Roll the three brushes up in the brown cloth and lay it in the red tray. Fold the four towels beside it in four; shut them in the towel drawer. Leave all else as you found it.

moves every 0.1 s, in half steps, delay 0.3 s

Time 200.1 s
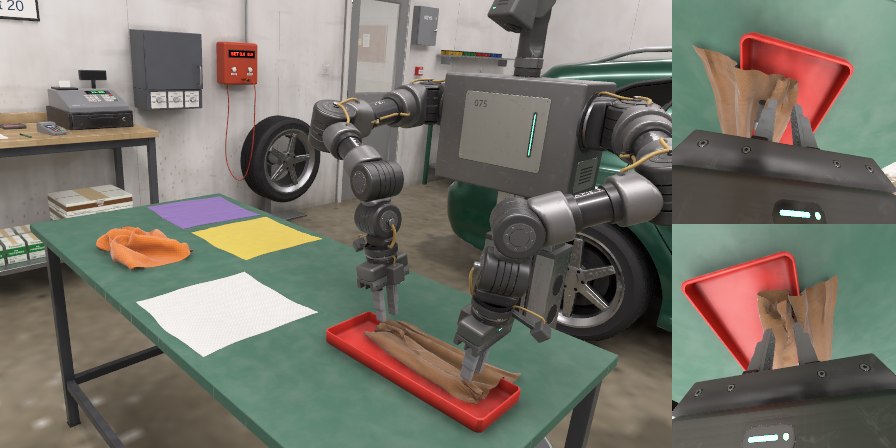C519 R532635498517599497572490568027e498543551 L565637451493598517428507431021e625543435

R498530502503500503500 L504534499
R498528500503500503500 L502530500497502497500
R500520500 L500520500
R502512500502500500494 L498514500498500498494
R500506502 L500506502
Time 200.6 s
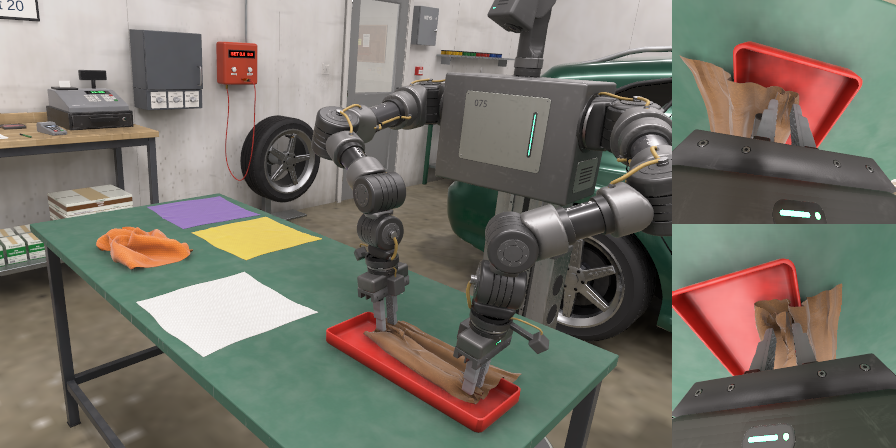C519 R533643499514599500572490568024e501548550 L567645451496599512428506431018e623548437

R503502503500500500490 L500502502498500500491
R503500505500500500492 L502500502
R505500505500498500493 L502500502500500500495
R505500505500500500495 L502500502500500500495
R505502505
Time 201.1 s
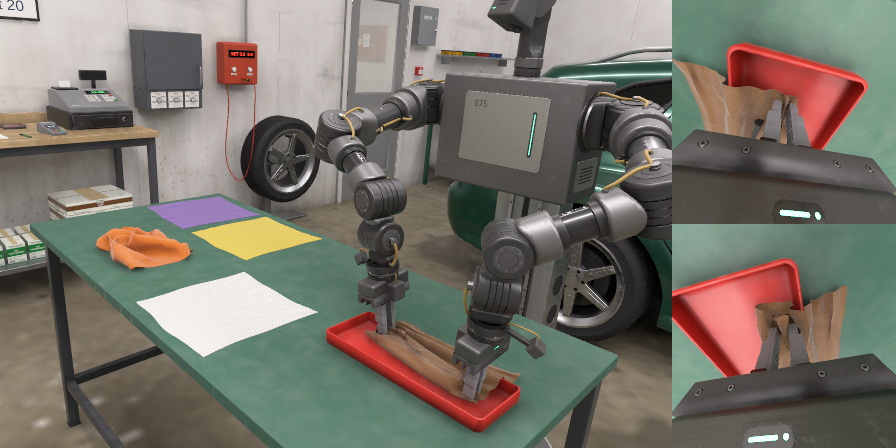C519 R533644500514599501572489568011e502549549 L567647451497599511427505431009e622549437

hold
hold
R502504502
hold
hold
R500502502 L500498500
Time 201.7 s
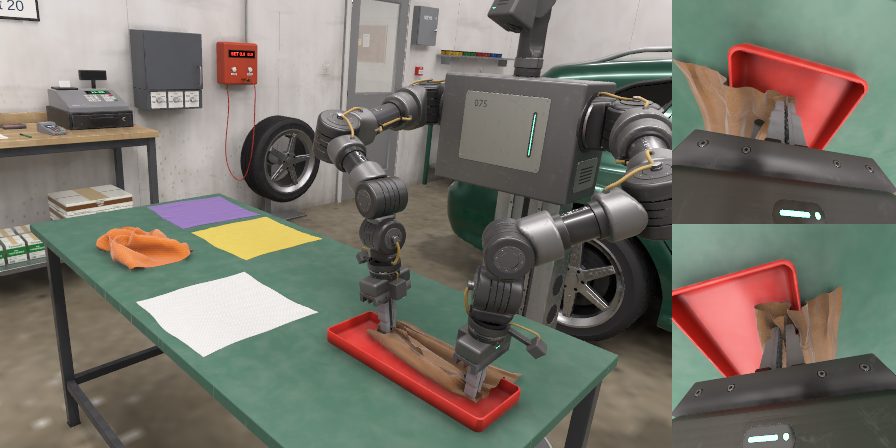C519 R534644500514599500573490568007e501549550 L567647451497599511427505431002e622549437

R500500500500498500500 L500494500500500502500
R500496498496500501500 L500488500501500504500
R497492497494500501500 L500482500501500506500
R495486497492500502500 L500478502500500508500
R495482497490500502490 L502476502500500510500e526480488
R495478497486500501500e476484522 L504474501501500512500e530482487
R496476499484500501500e473482524 L505474503503500512500
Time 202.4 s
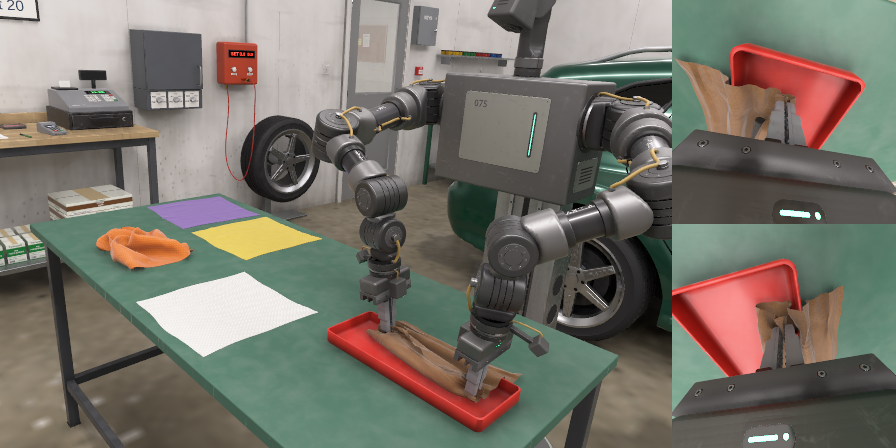C519 R534643500513599498572491568005e500549551 L567645451494599511427504431002e624548436

R496476501482500502500 L508476507503500512500
R498478502482500500500 L508478509503500512500
R498480500484500499500 L510480506502500510500
R498486502488500501500 L510484506502500508500
R500490502492500500500 L508488507501500506500
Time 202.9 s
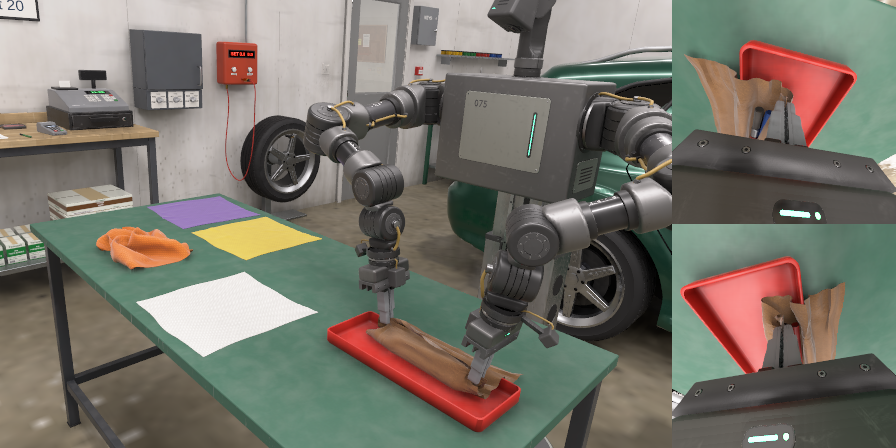C519 R533638500512598486572501569002e493545557 L568639452484598512427497431002e634544433

R500494502 L505492505501500506500
hold
hold
hold
R500500500498500502500 L502502500498500500500
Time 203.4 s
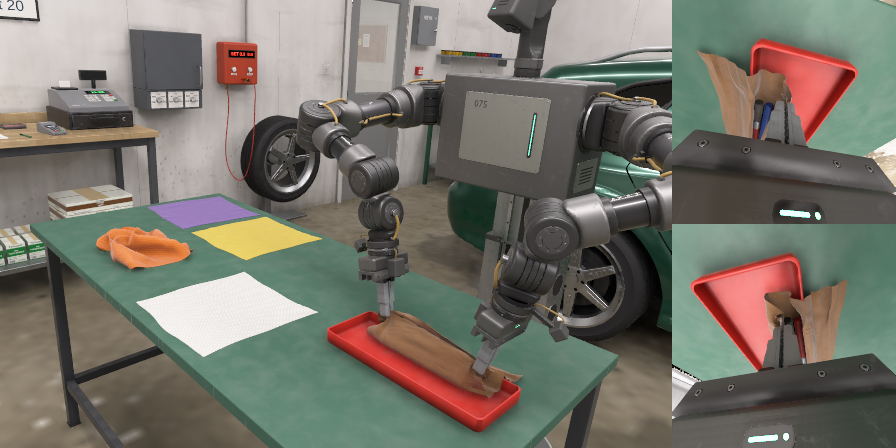C519 R532635500512597478572507569002e490545561 L570636453478597513428493431002e640544432

R500502502497500505500 L502502502495500503500
R502504502494500510500 L505504505491500506500
R505506503490500512500 L506504507488500511500
R505508505485500517500 L508506509483500516500
R505510505482500520500 L510508510479500519500
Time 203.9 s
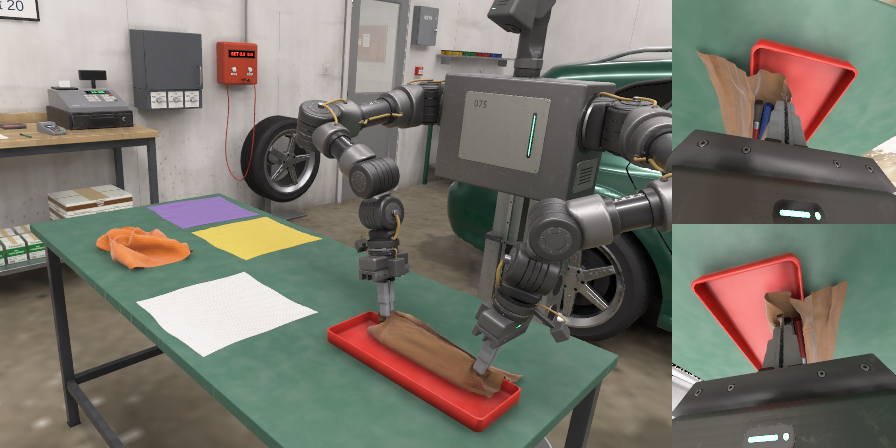C519 R532635500511597477572508569002e490545561 L570636453478597512428492431002e640544432

R506512507480502523500 L513510512479500519500
R506514507480502523500 L510512510479500519500
R506514507482502522500 L510512510481498518500
R507512505486500519500 L510514510481498516500
R505510505487500517500 L508512509485500514500
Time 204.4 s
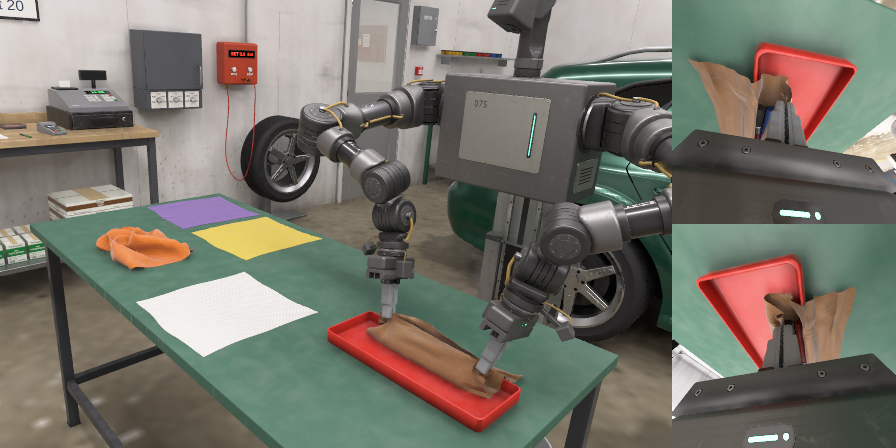C519 R533637501497594466570526566002e491547560 L572638455466594499430474434002e647547431

R503510503490500512500 L505510505488500511500
R503506503493500508500 L505506503491500508500
R502504502495500505500 L503504503495500505500
L502502502497500503500
hold
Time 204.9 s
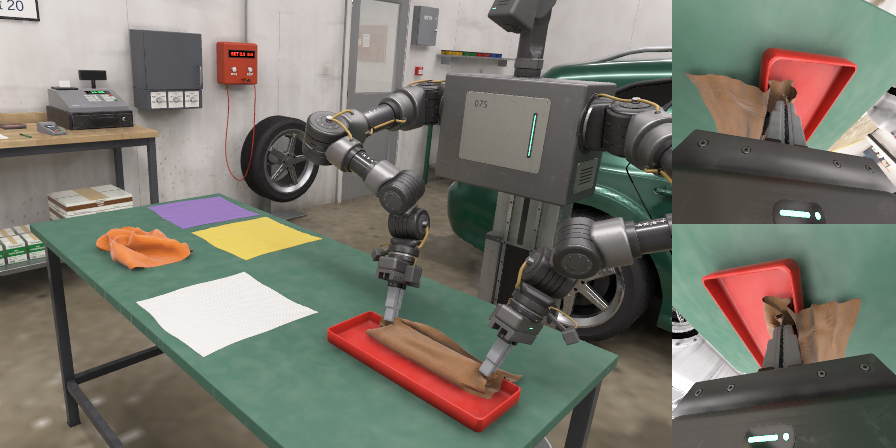C519 R535640502483587455565545561002e495552557 L574641457454587485435455438002e654555432

hold
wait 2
R498498498503500497514 L498498500503500497514
R498496498505500495500 L498496498505500495500
hold
R498498500502500498514 L498498498502500498504
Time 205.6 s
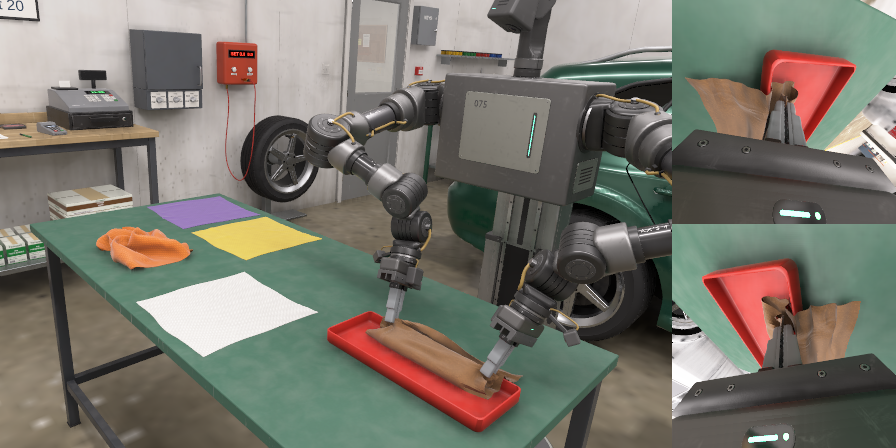C519 R535641502481586453564547561002e495553556 L574641457452586483436453439002e655556432

R502498498503500495500e500490500 L498498502503500497500e489488498
R505500493505500493506 L497498505507500494506
R510500488509498486500 L492498510514502491500
R515502484514498479500 L489500515520502488500
R518500480511498477500 L484498522522502487500
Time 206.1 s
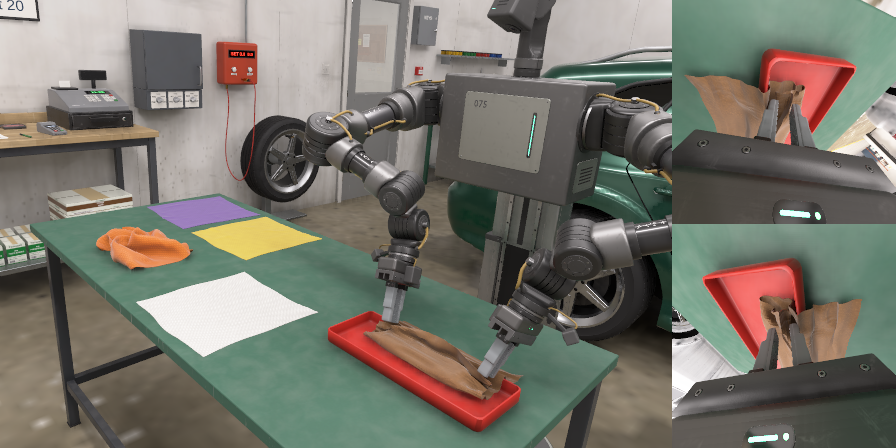C519 R535640502484588456566543562017e495551557 L574641457455588486435457438018e653554432

R520498477508498480500 L485498526520502489500
R522498477504498483500 L485496526517502492500
R520496479503498487503 L487498523513502495503
R517498486502498491500 L489500517509502496500
R510498490501498494500 L494500511508502498500
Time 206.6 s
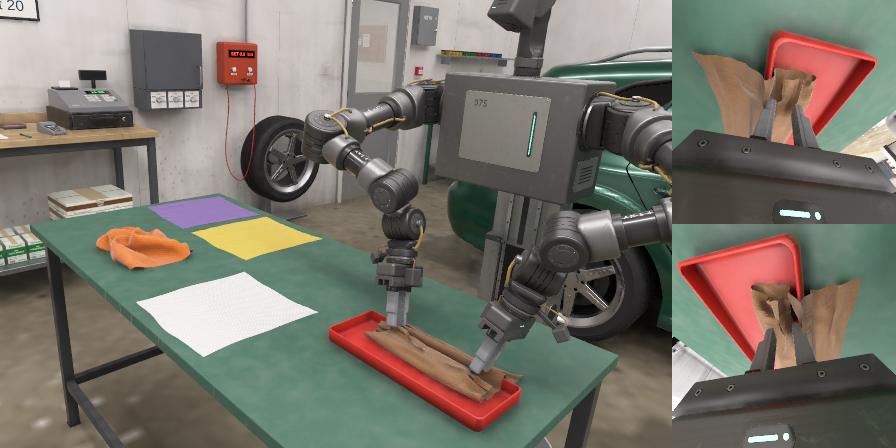C519 R538640498498593463570528566023e494551558 L571640461463593500431472434024e646551432

R505500497
L500500502
hold
R500500500
hold
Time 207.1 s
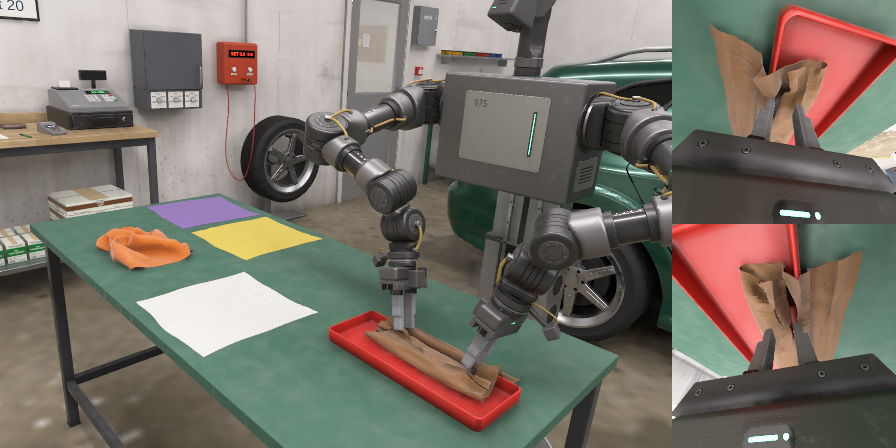C519 R541640495506593465571521567026e495551557 L569640465465593508429479433026e643551432

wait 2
R498500500503500497500 L500500500500500498500
R498498500505500497500 L498498498501500496500
R496496499510500492500 L495498495503500493500
R493496497514500489497 L494496491506500490497
R491496496517500486500 L493496485508498488500
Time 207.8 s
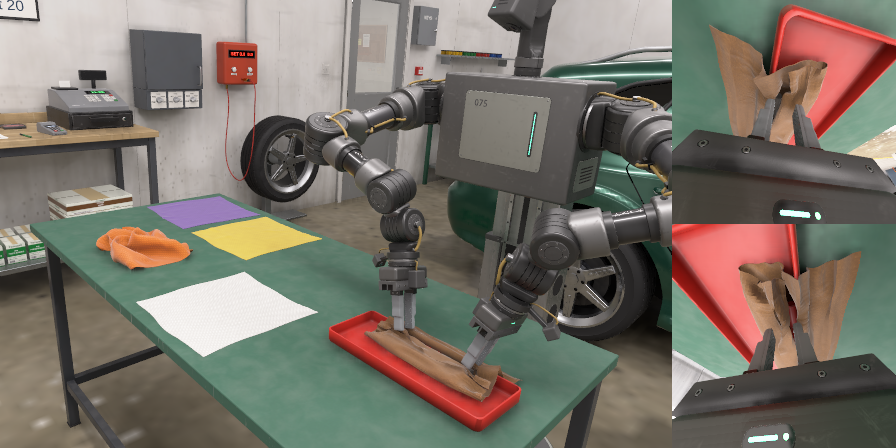C519 R541640495506594466571520567026e495552557 L569640465466594508429480433026e643551432

R491496498519500484500 L492494483509498486500
R491494498519500484500 L493494485509500486500
R491494498517500486500 L494494489508500488500
R495496497512500491500 L494496493505500493500
R498498498509500494500 L497498497503500495500
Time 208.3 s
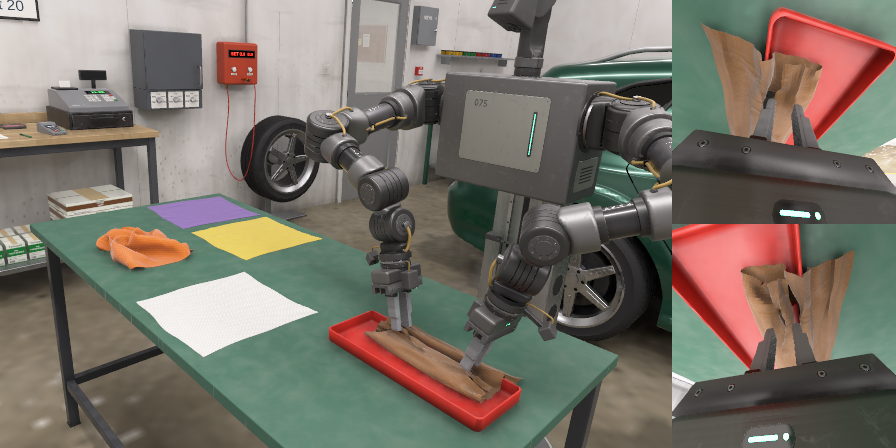C519 R539639494518596480572501569023e495550556 L567639462476596514428492431023e637548433

L500498498
hold
L500500500
hold
hold
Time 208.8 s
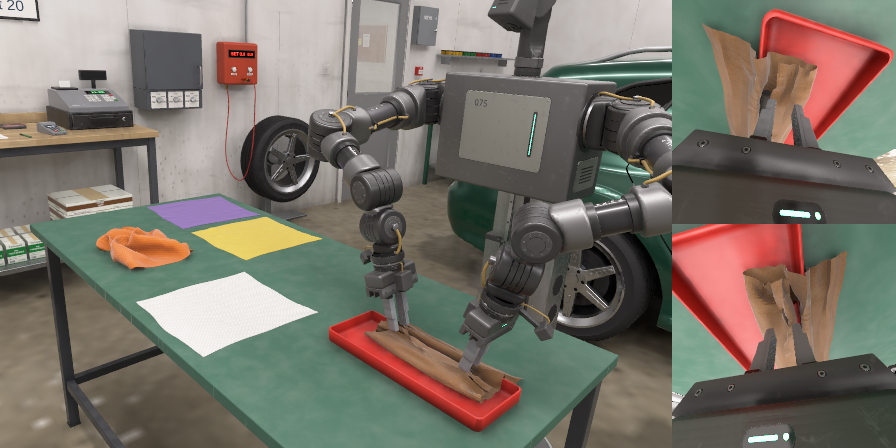C519 R539639493523596486572493569023e497549554 L567639460480596516427496431023e635547433

R498500502 L498500502498500498500
R497498505498500500500 L497500503495500497500
R493498508e490494510 L495502505489498496500
R490496512497500503500e486490513 L495506505483498496500
R485496516497500505500e485488514 L493510506478498494500
R483494518495500505500 L494512501478498492500e454494512
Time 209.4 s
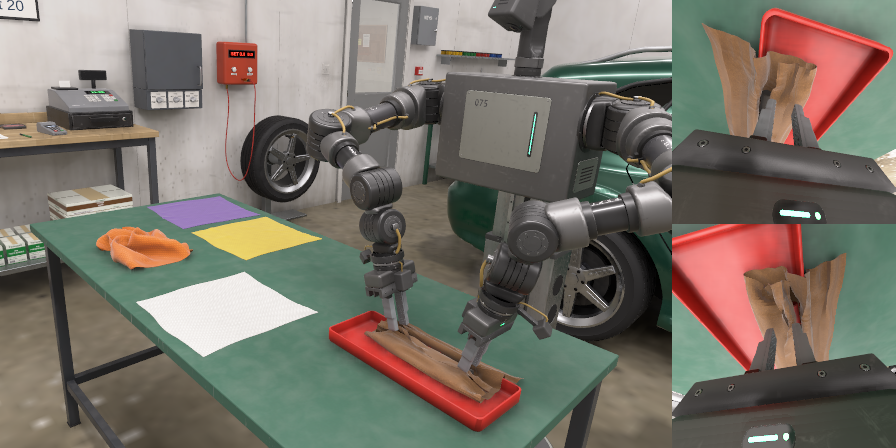C519 R538638494522596486572494569023e496549554 L566639461481597514427496431023e633547433

R483494516495500505500 L496514501480498494500
R486496513 L498514500486500493500
R490498510498500502500 L500514502492500493500
R495498507498500502500 L500510500495500497494
L502506502
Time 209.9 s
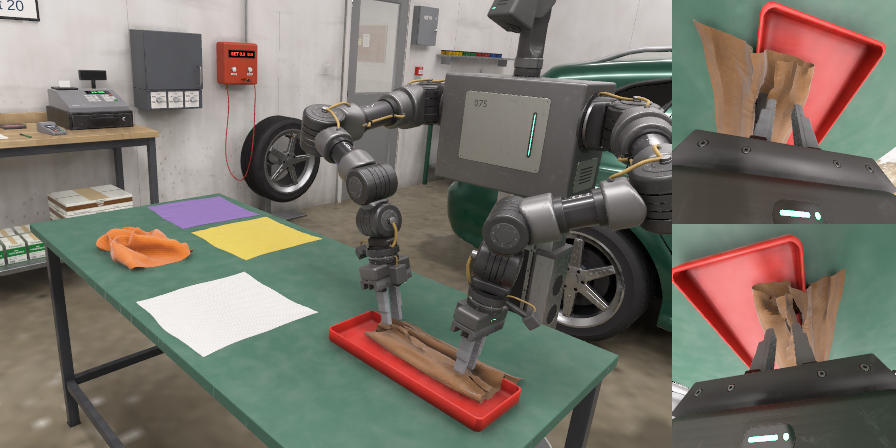C519 R534637498519597482572499569023e492547559 L565642461486599497428488432023e623546436

L505502503500500500489
L505498505
L505498505500500500494
L506498507500500500494
L508498507500500500495
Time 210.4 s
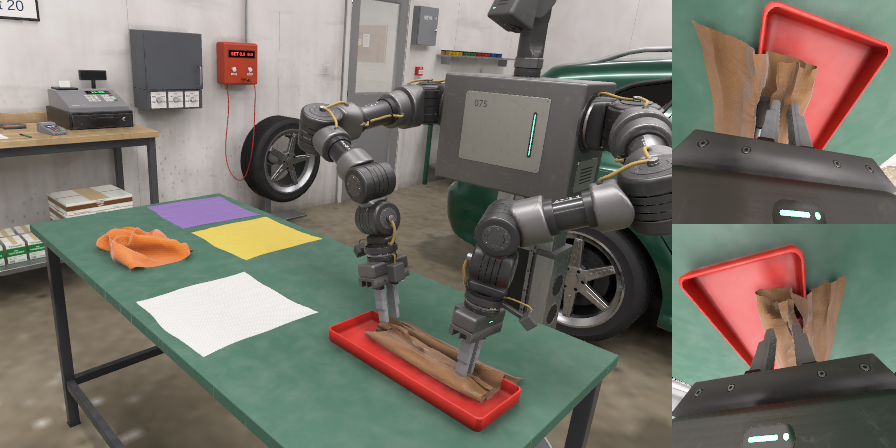C519 R534637499518597481572500569023e491547560 L566643462487599496428488432013e621547437

hold
L502500502
hold
hold
hold
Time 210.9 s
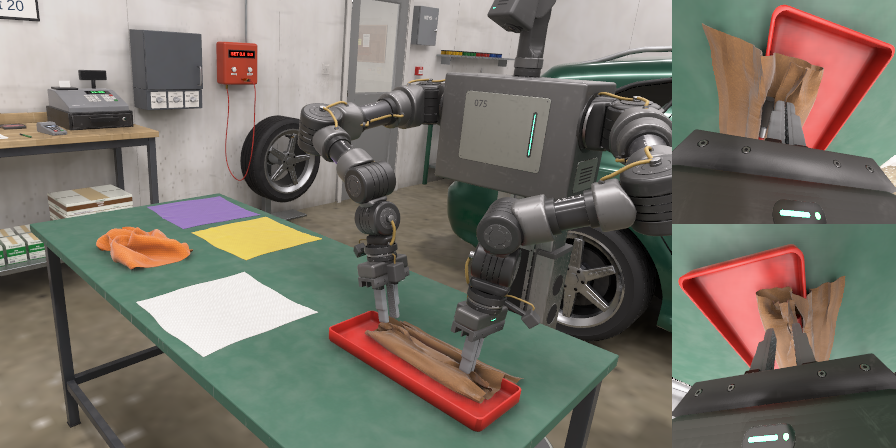C519 R534637499518597481572500569023e491547560 L567643463487599496428488432002e622547437

L502498502
R502498500 L502494502500500502500
R503498497 L502488502503500505500
R507498496498500500500 L505484503506500509500
R509496494498500502500 L507482505506502511500
R513496493498500502503 L510480506505502515500
R513494493498500502500 L510480508504504518500
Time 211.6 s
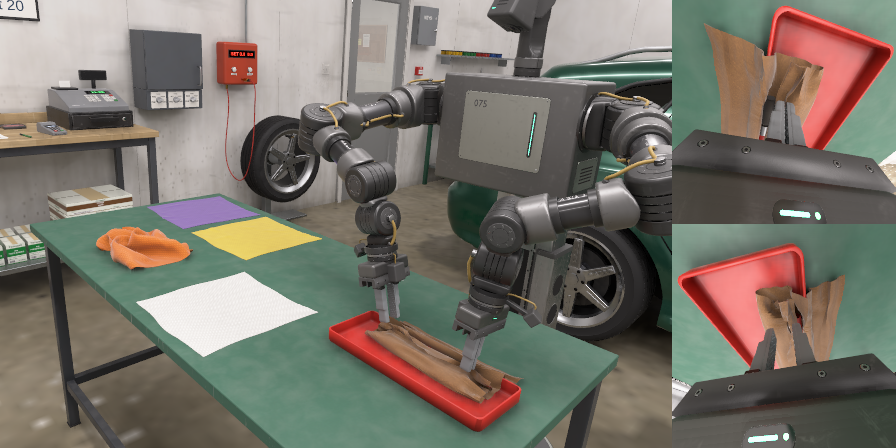C519 R534637498518597481572500569023e491546559 L567642463485599497428487432002e623547436

R513496495 L512482510502502518500
R509496496498500502500 L512484510501502516500
R507498496 L512488510501502514500
R503498497498500500500 L510492506500502510500
R503498497498500500500 L505496505502502508500
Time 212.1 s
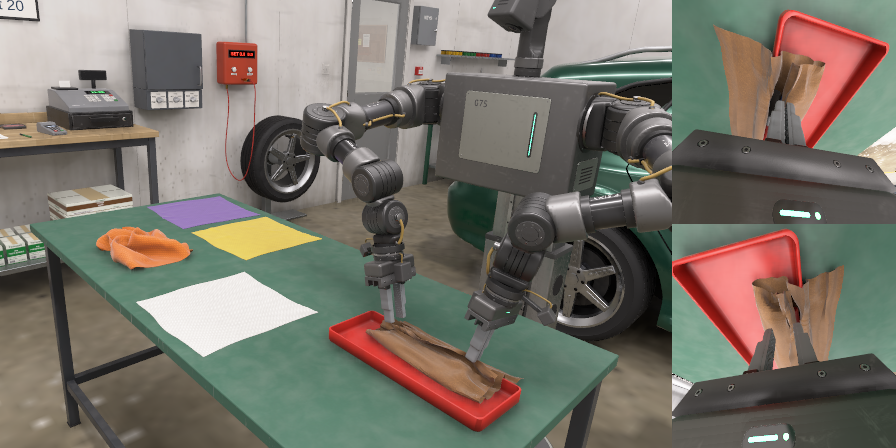C519 R537636497516597480573502569026e493546557 L570637465471596500429479433002e636547433

hold
hold
hold
hold
R502500500502500500500 L500498500
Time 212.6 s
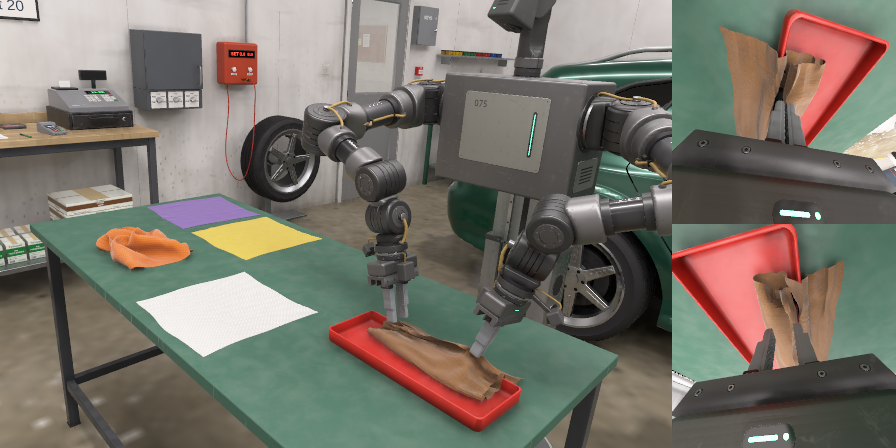C519 R538636496515597479573504569026e493546557 L571636466466594502430476433002e642547432

R506500499503500497497
R509502496507500494500 L500496500504500501500
R515504495509500494500 L500494500507502503500
R517508492514500491500 L500492498509502504500
R519512492518500488500 L500490498511502504500
R517516492518500488500 L497490497513502503500
R511518496514500491500 L497490497511502504500
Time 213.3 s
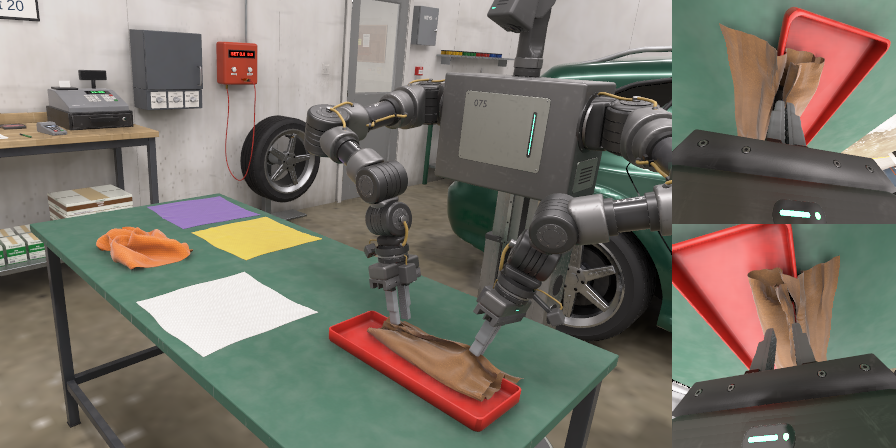C519 R540636495519597485573496569023e496547554 L571635466465594505429477433002e644547431

R506518499509500494500 L498492498509502504500
R502518500505500497500 L500492500509502502500
R500514500504500499500
R500510500 L500496500504500501500
hold
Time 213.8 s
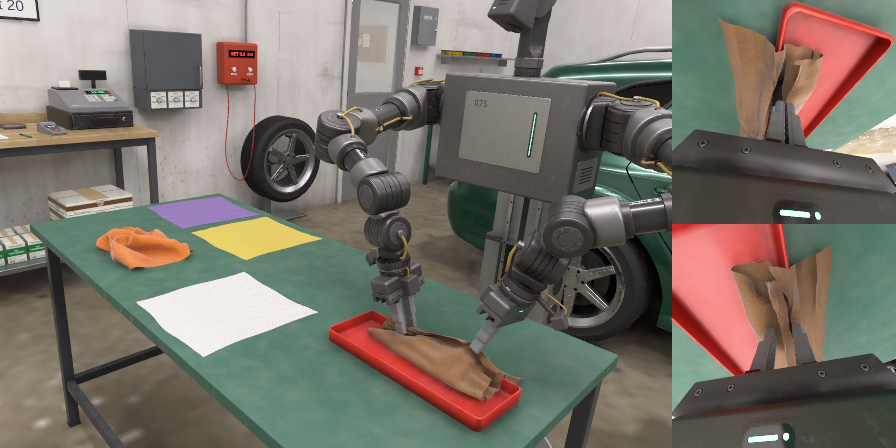C519 R543640494526596495572484568023e501549550 L571633465463592514429481432002e648547431

hold
L500500500
R500498500500500500494
hold
R500500500
hold
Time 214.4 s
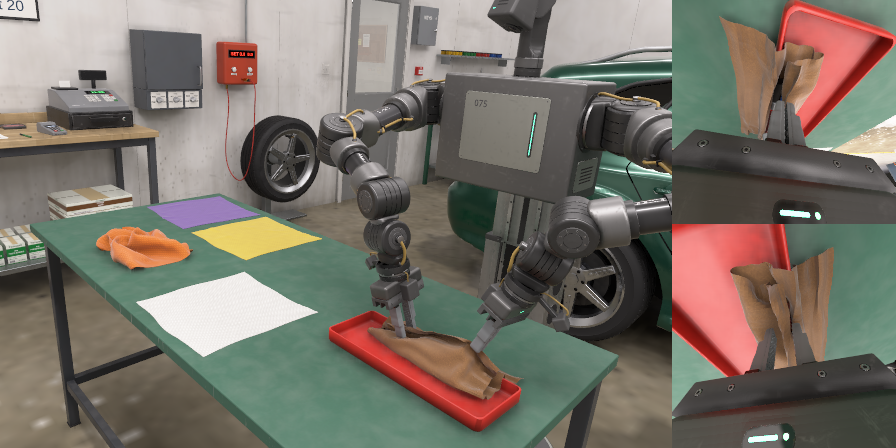C519 R543642494527596497572483567023e503550549 L571632465462591516429483432002e650547431

R498500500500500500493
R498500500
hold
hold
R500500500500500500495
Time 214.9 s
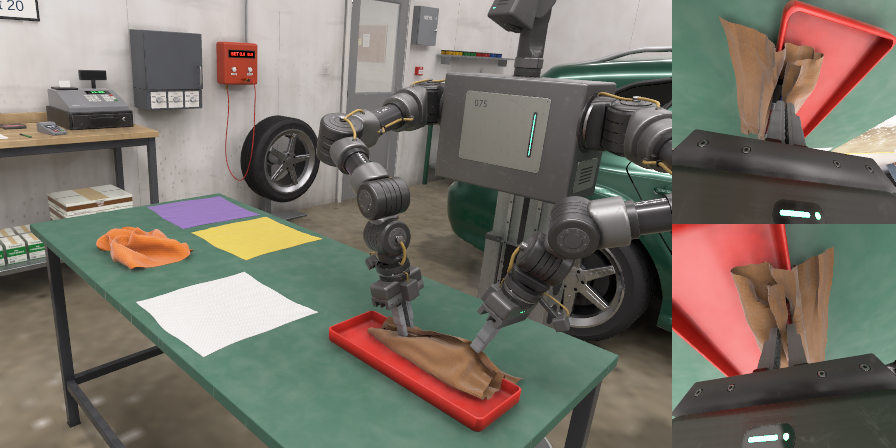C519 R542642494527596497572483567010e503550548 L571632465462591516429483432002e650547431

R500500498500500500495
hold
hold
hold
R500500500500500500490
hold
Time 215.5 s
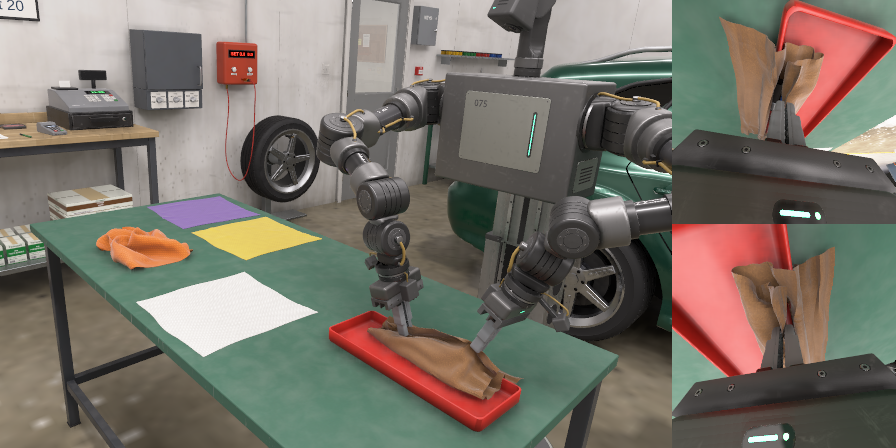C519 R542642494527596497572482567005e503550548 L571632465462591516429483432002e650547431

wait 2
R500498502496500501500
R500494502495500503500 L500502502498500500500
R500488502489500506500 L502504502497500503500
R501484504484500510500 L503506503495500505500
R503486505480500511500 L507508505491500506500
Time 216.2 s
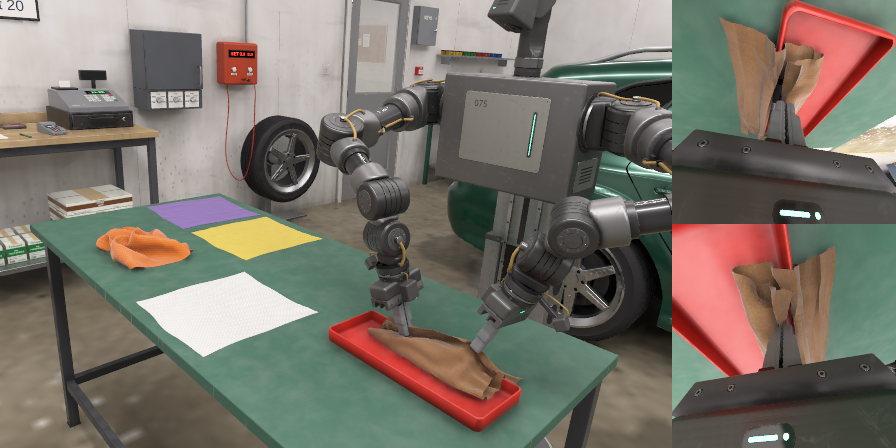C519 R542642494526596496572483568001e503550549 L571632465462591516429483432002e650547431

R506490507478500513500 L508512507489500506500e508506500
R506494507478500513500 L508514507490500508500
R506496509478500513500 L507514505490498508500
R506498511479500515500 L510514506490498508500
R508498510479500515500e492504510 L510514506491498506500
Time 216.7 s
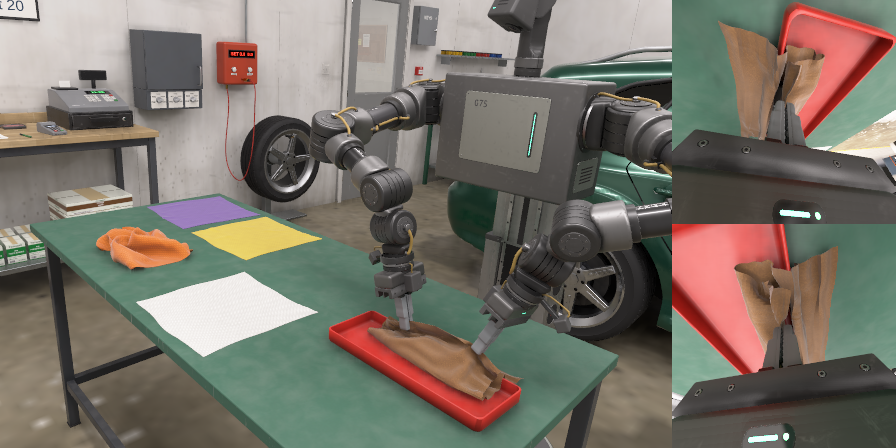C519 R543639495518597481573500569001e497549554 L572634466459590510430475433002e652549431

R509500512479498515500e493502508 L510514508491500506500
R508500510479498515500 L510516506491500506500
R509502512481500514500 L508514507491500506500
R509506512481500516500 L510512506491498506500
R508510510483500516500 L509510504493498504500
